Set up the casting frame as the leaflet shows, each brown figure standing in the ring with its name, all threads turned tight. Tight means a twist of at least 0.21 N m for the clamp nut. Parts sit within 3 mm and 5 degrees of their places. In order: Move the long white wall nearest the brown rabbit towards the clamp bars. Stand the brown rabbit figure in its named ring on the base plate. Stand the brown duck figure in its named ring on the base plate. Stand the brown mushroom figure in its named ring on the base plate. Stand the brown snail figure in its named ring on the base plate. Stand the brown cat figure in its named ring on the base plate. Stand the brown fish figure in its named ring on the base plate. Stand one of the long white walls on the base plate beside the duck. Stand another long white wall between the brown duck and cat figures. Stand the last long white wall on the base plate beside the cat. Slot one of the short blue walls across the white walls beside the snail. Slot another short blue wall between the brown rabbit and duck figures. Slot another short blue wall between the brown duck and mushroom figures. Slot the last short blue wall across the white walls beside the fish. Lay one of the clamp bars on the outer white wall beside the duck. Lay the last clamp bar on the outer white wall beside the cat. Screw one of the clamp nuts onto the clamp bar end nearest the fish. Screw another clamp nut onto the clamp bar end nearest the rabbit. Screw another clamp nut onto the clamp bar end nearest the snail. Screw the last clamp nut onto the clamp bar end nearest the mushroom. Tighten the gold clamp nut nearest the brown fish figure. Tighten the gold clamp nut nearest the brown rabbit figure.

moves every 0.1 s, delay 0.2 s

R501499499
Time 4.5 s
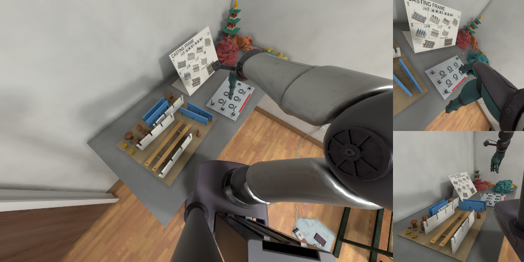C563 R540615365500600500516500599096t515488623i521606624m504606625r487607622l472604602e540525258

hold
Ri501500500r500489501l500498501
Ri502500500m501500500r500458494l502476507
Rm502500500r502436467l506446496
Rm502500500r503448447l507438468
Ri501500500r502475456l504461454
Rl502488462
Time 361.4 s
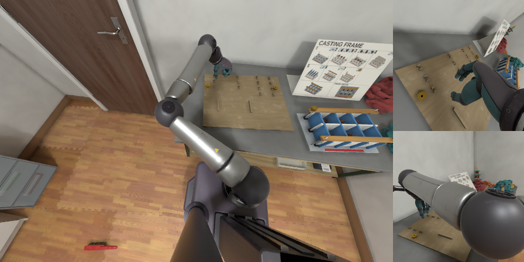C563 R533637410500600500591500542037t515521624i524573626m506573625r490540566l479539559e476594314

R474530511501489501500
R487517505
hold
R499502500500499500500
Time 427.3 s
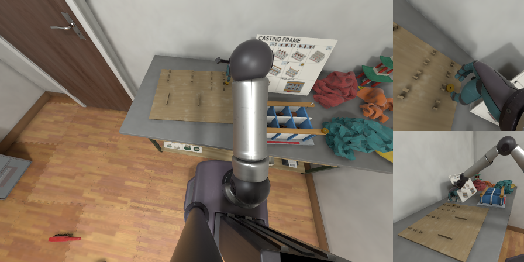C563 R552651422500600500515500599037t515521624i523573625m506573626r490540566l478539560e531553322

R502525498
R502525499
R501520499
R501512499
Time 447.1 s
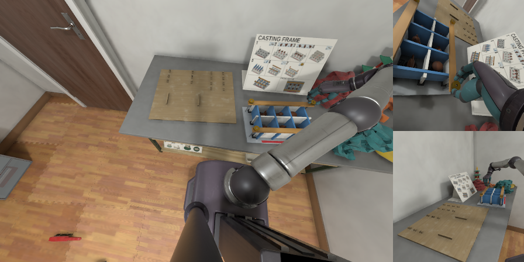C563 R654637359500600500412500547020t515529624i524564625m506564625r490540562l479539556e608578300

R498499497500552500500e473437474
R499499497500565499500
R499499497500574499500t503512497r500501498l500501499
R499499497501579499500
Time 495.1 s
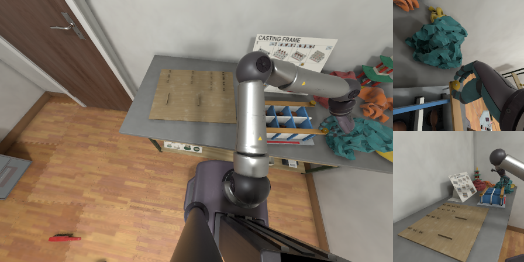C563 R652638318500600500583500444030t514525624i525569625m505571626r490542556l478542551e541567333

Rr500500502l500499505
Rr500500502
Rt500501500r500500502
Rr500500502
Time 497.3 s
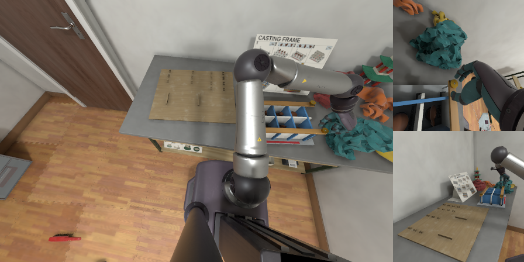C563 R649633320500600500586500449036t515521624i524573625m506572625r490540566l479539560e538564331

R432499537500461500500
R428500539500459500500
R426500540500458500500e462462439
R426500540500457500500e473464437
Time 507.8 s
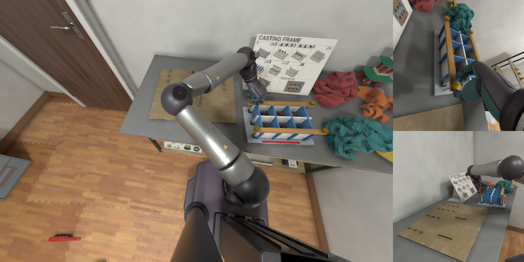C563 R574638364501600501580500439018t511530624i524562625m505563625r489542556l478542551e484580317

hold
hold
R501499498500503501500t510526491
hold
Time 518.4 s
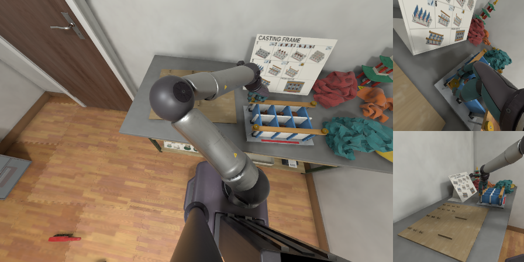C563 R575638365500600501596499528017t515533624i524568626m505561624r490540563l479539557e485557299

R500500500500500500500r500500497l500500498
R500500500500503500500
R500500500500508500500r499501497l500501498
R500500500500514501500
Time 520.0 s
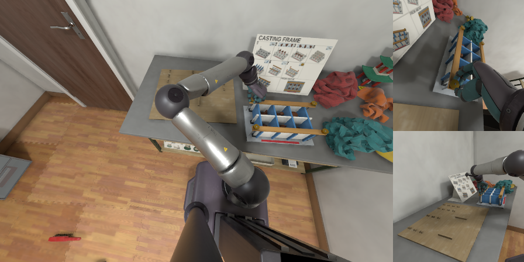C563 R574638365500600501595500468013t509534623i525566626m506560623r490543555l478542551e481576312

hold
hold
R501499499500504500500e500507505
R501499499500508500500t515522491
R501499499500511500500
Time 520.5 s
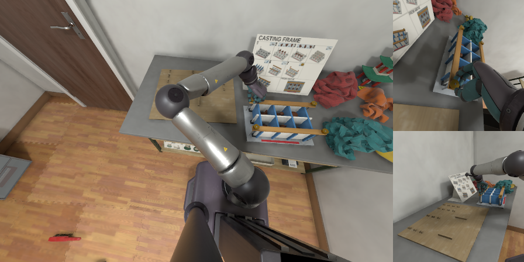C563 R574638365500600501594500467013t509535623i525566626m505559624r490543555l478542551e481576312

R501499499500512501500
R502499502500509500500i498482494m500499500
R502499502
hold
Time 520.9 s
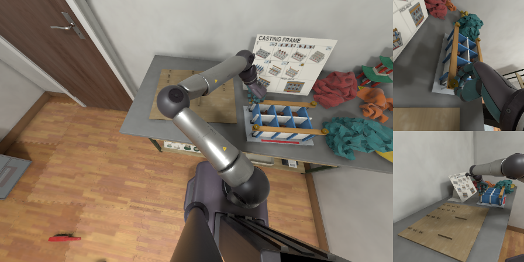C563 R574638364500600500591500458010t512535623i523566625m505555622r490543555l478542551e482579315

R502499502501501500500
Rt514522491
hold
R501500499500500500500
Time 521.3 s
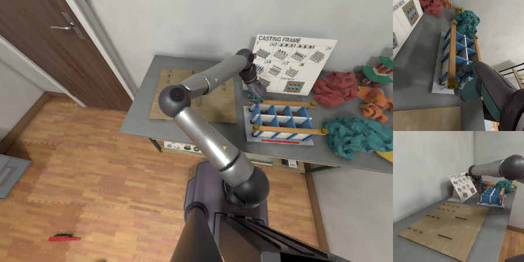C563 R574638364500600500589500454010t512535623i524565625m505556623r490543555l478542551e483580316

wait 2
Rt514521491i497483494m500497498
hold
R502499501t510514495i498489496m500499499
R503498503501499500500t502503499i500497499m500502501
R504498504501498500500t500498500i501501500m500504502
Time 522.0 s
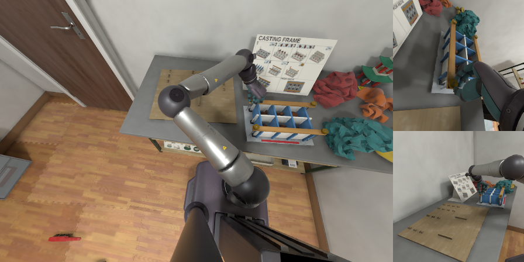C563 R574638364500600500589499454009t513535623i523565625m505553621r490543555l478542551e482580315

R503498503501497501500t500497500i501503500m500506501
R502498502501491501500t502493500i500507500m500510501r500499501l500500501
R501498501501473500500t504490501i500510500m500515502r500498504l500499504
R500498499501454500500t505498501i500496500m501507503r500497511l501498509
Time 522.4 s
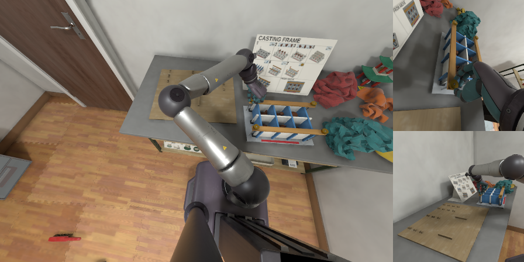C563 R575638364500600500589500455015t510532623i524567625m505557622r490543555l478542551e483580315

R500499498500440500500t503499501i500495500m501505502r500498509l501498508
R500501498500441499500t501503500i500499500
R500502498500457498500t501514497i499497498m500494498r500501500l500500499
R500501499t502523493i499492497m499489496r500500497
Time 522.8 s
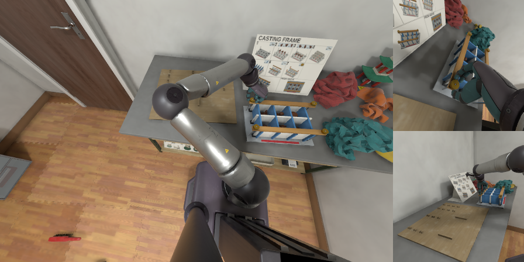C563 R575637365499600501600501492027t515526624i524568625m506568625r490540564l479539558e482569307

R500500499501490499500t503526491i498488497m499487496l501500497
Rt502522492m500492497r500500497l501501497
Ri499487497r500500497
Rl500500498
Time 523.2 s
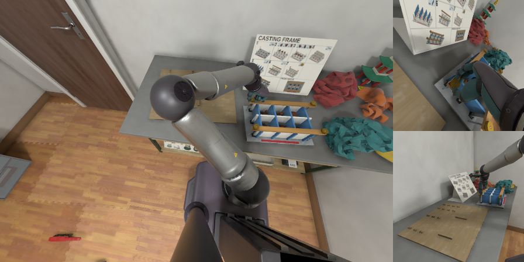C563 R574638365500600500596500529018t516533623i523569625m506563623r490540563l479539557e486557299

R500499500500501500500r500500497l500500498
R500500500500504500500l500500498
R500500500500509500500e490517508
R500500500500515500500t501521492r500501498l500501498
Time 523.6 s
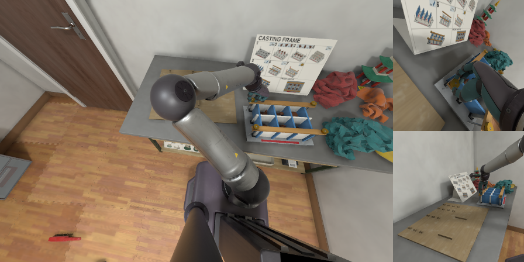C563 R575638365500600501596500529018t516533623i524569625m506563624r490540560l479540554e486557299

R501500500500521501500
R501500500500524501500
R501500499500525501500r499501499l500501499
R501500499500525500500
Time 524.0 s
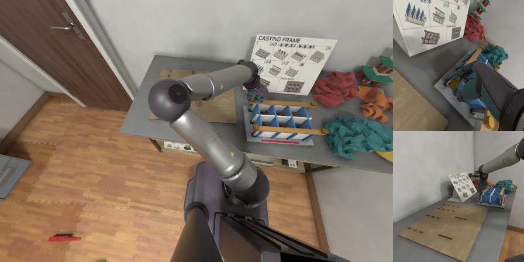C563 R574638365500600500599499516017t514533623i524568625m506564624r491541558l479541552e482563302

R501499498500526500500
R501499498500526500500t507521492i497490497m499491497r500501499
R501499498500524500500
Rt509520492i497490497r500501499
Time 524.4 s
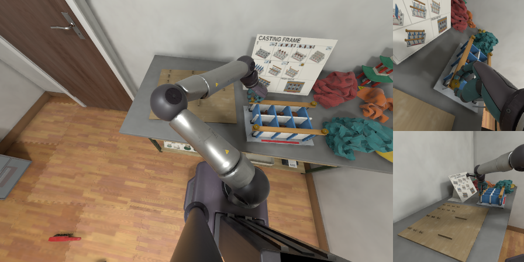C563 R574638365500600501599500489016t511534623i525567625m507564624r490542557l478542551e480572307

R502500499500509500500
Rt511520493i498488497m500495498
hold
hold
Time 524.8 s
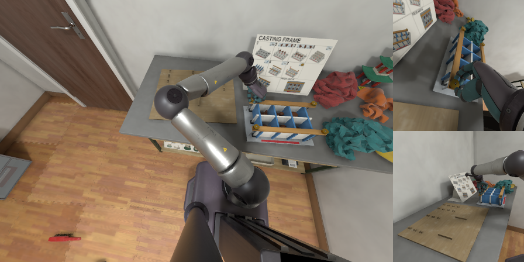C563 R574638365501600501595500469014t510535622i524567625m505561623r490543556l478542551e481576312

Rt512520492i497487496m500497499
Rt508514495i498492497m500498499
R502499500500499501500t502503499i499498500m500499500
R502498500500498501500t500499500i500502500m500502500
R502498500500497500500t500497500i500504500m500504500
R501499499500491500500t501492500i500506500m500507500r500500501l500500501e497496494
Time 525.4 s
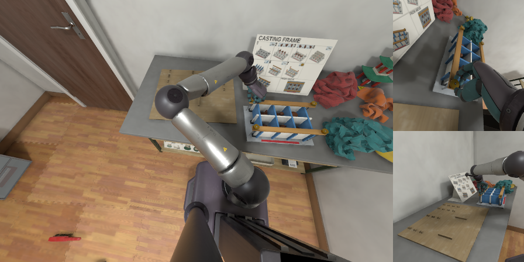C563 R574638365500600500595500468014t510534623i525568625m505560623r490543556l478542551e481577312

R501498499500473500500t504490501m500509501r500500503l501498503
R500498498500454500500t506496502i499494501m501500503r500497510l501497508
R500499498501440500500t504498501i499489500m501499502
R500501498501440499500t502500501l500499505
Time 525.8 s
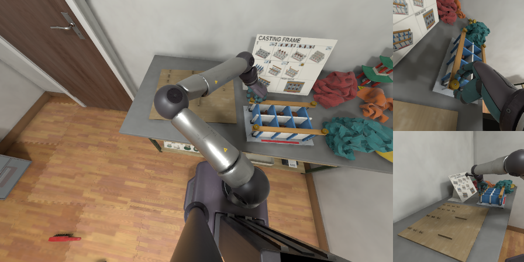C563 R575638365500600500597500478028t511527623i525573625m505567623r490543557l478541552e481575310

R500501499501457499500t501502500i500498500r500500502
Rt501512497i499494498m500495498r500501499l500500499
R498501500t502522493i498488496m499490496r500500497l501500497
Rt502525491i498485495m499488495r500500497
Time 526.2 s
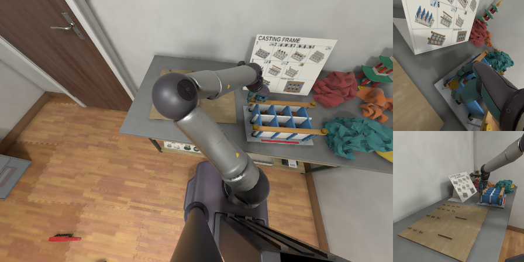C563 R575638365499600500593501536027t515525624i524568626m506565625r490540566l479539559e488553298

Ri498485495r500500497l501501497
Rt503521493r500500497
R499499499500501500500i498485495l500500498
R499499499500504500500r500500497l500500498
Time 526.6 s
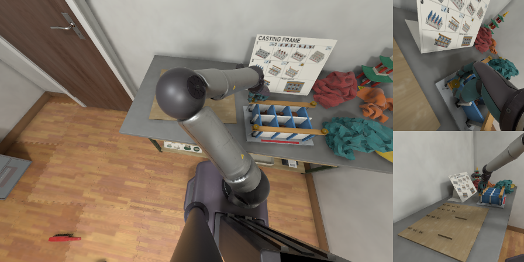C563 R575638365500600501590500544018t514532623i524567625m505563624r490540562l479539556e491550296

R499499499500509500500
R499500500500515500500i497484495r500501497l500501498
R499500500500520500500
R500500499500524501500
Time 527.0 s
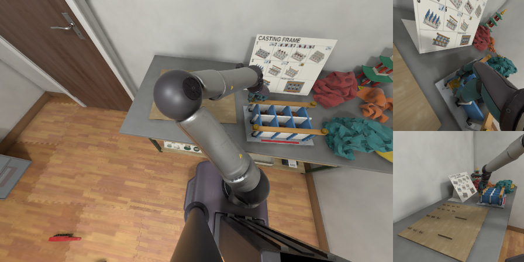C563 R575638365500600500592499539018t514532623i525568625m505562624r490540559l479540554e489552297

R500500499500526501500t505520493r500501498l500501499e479539519
R500500499500526501500
R500500499500526500500
R500500499500526500500t507520493r499501499l500501499
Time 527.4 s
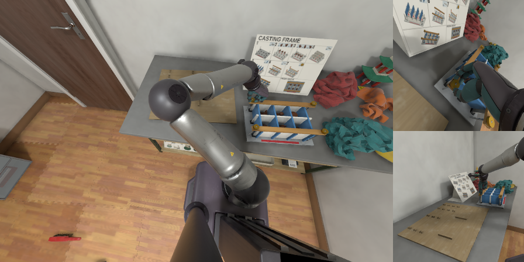C563 R575638365500600501599500515017t513533623i525567625m505562624r490541557l478541552e483562301

R500500499500523500500
R500500499500516500500
R501500499500509500500t510519493r500501500
hold
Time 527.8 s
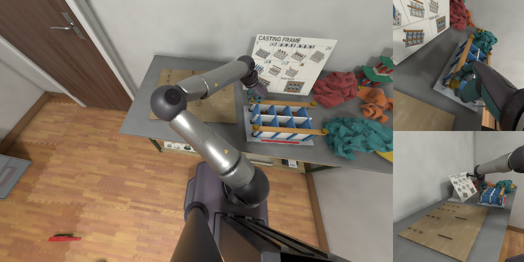C563 R574638365500600501599500488015t511534622i525566625m506562624r490542556l478542551e480572307

hold
Rt512519492i496485495
hold
R501499500t508513496i498490497m500496498
R501499500500499500500t502503500i500497500m500499500
R501498500500498500500t500499500i501501500m500502500
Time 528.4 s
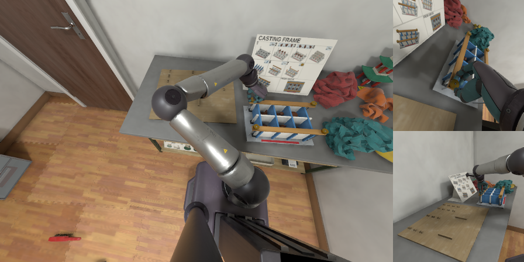C563 R575638365500600500599500483014t511534622i524566625m505559623r490543556l478542551e480574309

Rt500497500i500504500m500504500
R500499500500493500500t501493500i500506499m500508500r500500501l500500501
R501498499500480500500t503491501i499506500m501510501r500497503l501498503
R501498498500467500500t503492501i499502500m501510502r500498506l501497504
R501497498500458500500t503496502m501505502r500500505l500499503
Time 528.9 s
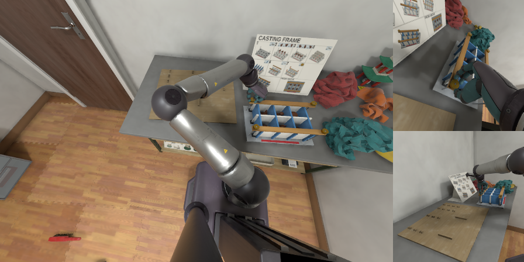C563 R575638365500600500599500486022t511530623i525570625m505564623r490543556l478542551e480573309

R500498498500455500500t502504501i500492500m500496501r500500507l500499506
R500500499501456500500i500490500m500490500
R500502499501461500500t501506500i500496500m500495500l501499504
R500502498501473499500t501505500i499501500m500498500
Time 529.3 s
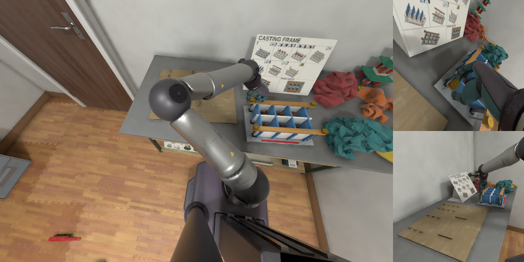C563 R575637365500600500597500525033t514523624i524571625m506571625r490541563l478540556e485559300

Rt501502499i499496499m500499499
Rt501510497i499491498m500494498r500500498l500500498
Rt502519494i498486497m500489496r500500497l501500497
R500500499t502523492i498484496m500487495
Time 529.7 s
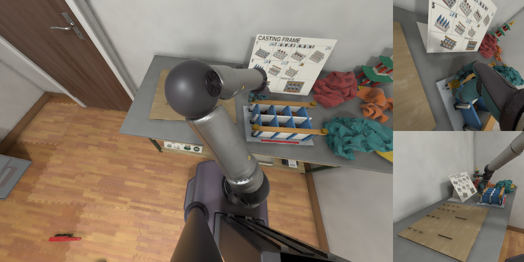C563 R574638365500600500583500556023t515530624i524569626m506567625r490540566l479539560e497544293

Rr500500497l501501497
R500500499500501501500i498484495m499487495r500500497
R500500499500505501500t504521492l500500498
R499500499500510501500r500500497l500500498
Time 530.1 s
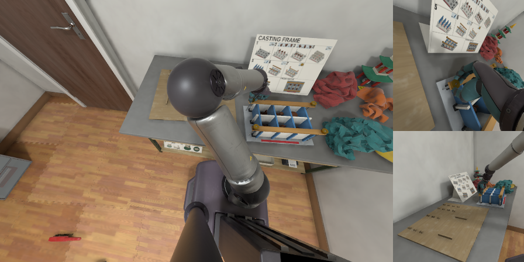C563 R575638365501600501582499558018t514533623i524567626m506565625r490540562l479539556e498543292

R499500499500516501500e470529513
R499500499500521500500t504522491r500501497l500501498
R499500499500524500500
R499500499500526500500
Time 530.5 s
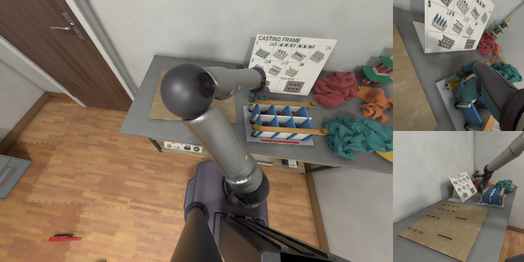C563 R575638365500600501587500549017t513533623i525567626m505563625r490540559l479540553e494547294

R500500499500526501500t508521492r500501498l500501499
R500501498500527501500
R501501498500527500500
R501501498500524500500t512521492i496484495r499501499l500501499
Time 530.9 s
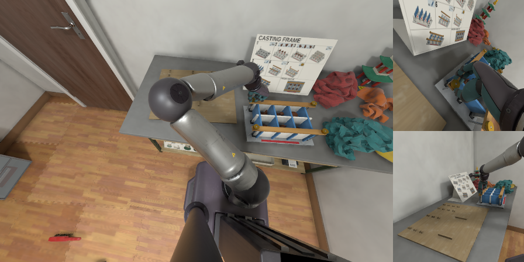C563 R574638365500600501597500524016t510534623i526566626m505564625r490542557l478541552e484560300

R502501497500517500500
hold
hold
Rt512521492i495484495
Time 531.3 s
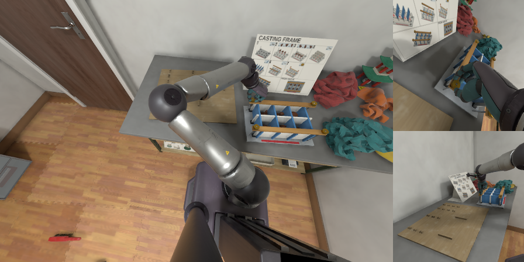C563 R574638365500600501600500501016t510534623i526566625m505564625r490543556l478542551e480569305

hold
R501501499500501500500
Rm500492496
hold
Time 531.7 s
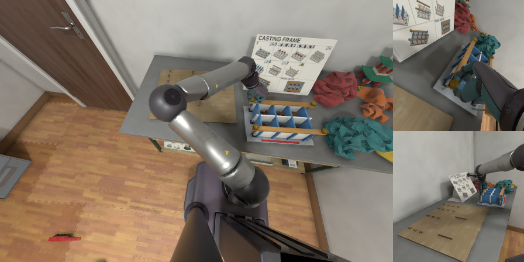C563 R575638365500600501600500499016t514533623i523567626m505561624r490543556l478542551e480570306

R501500499500500500500
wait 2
Ri498482494m501494498
R501500500t507517494i498486496m500497500
R501500501500499500500t502506498i499495499m500500501
Rt499499500i499501500m499502500
R500501501500498500500t500497500i499503500m500504500
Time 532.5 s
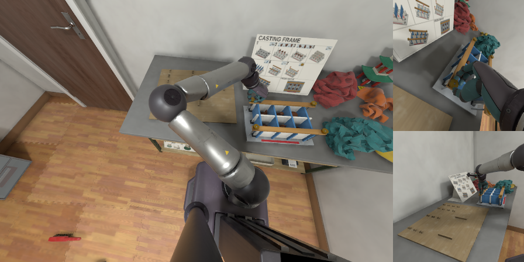C563 R575637364500600501600500499014t515533623i524567626m506558623r490543556l478542551e480570306

R500500501500494500500t500495500i499505500m500506500
R500499500500481500500t501491501i500506499m501512502r500500503l501498502
R501498500501466500500i500504499m501514503r500499504l500499503
R501498499501456500500i501500500m502512503r500498507l501498506
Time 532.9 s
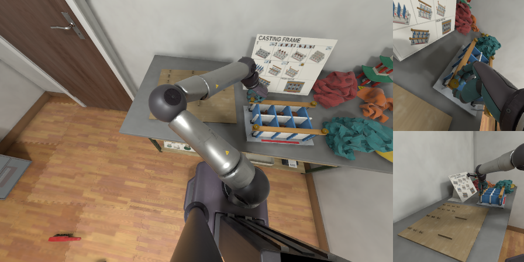C563 R574638364500600500600500502022t514529623i523571626m505561622r490543556l478542551e480569305

R501497499501453500500t501505500i501493500m501499501r500498508l501498507
R501500499500456500500i500488500m500490500
R501502499501461499500t500505500i500494500m500489500
R501502499501473499500t500503500i500500499m500495500
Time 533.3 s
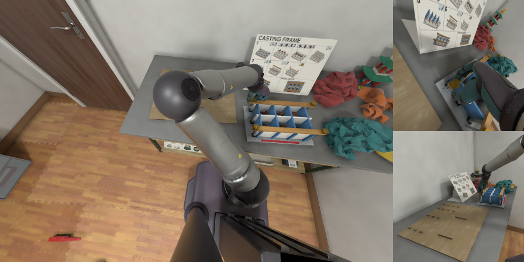C563 R574637365499600500589501546031t515526624i524570626m507572625r490540564l479539558e489553297

R499501498t500503500i500502499m500502500
Rt500504499i499494499m500497499r500500499
Rt501512496i499488498m500492497r500500497l500501498
Rt502520492i498483496m499487495l501500497
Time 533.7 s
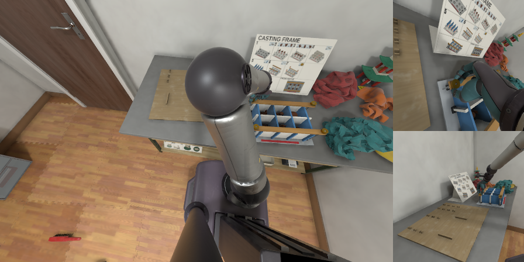C563 R574638365500600500573500569023t515530624i524570625m506567626r490540566l479539560e506538290

Rt502522491i498483495m499486494r500500497l501500497
Rt502516495i498488497m500491497l501500499
R499499500t501505499i499496499m501497499r500500501l500500501
R500499501t500498500i500501500m501502500
R500500502499500501500t500496500i500503500m500504500
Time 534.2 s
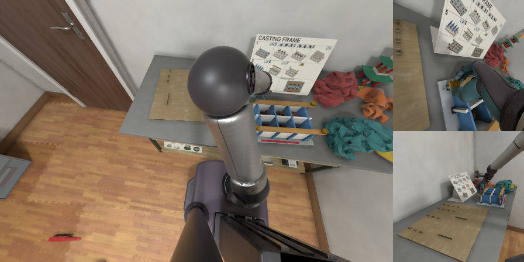C563 R575638365500600501572499570018t515533623i524567626m506565625r490540563l479539557e507537289

R500500502t500495500i500505500m500505500l500500501
hold
R501499500t500502501i499493500m500495500r500500502l500500502
Rt500502501i499493500m500495500
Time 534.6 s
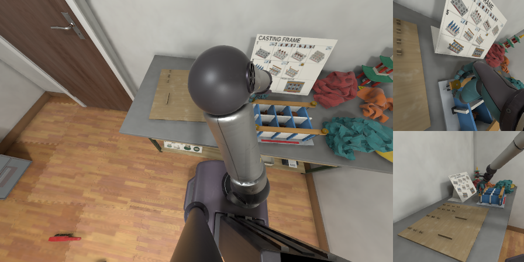C563 R574638366500600500572500570027t515528623i524571626m506569625r490540564l479539558e507537290

R501499499500501500500t500503501i500493500m500494500
Rt500499500m500498499
Rt501510497i499493498m500494498r500500499l500500499
Rt502520493i498489496m499490495r500500497l501500497
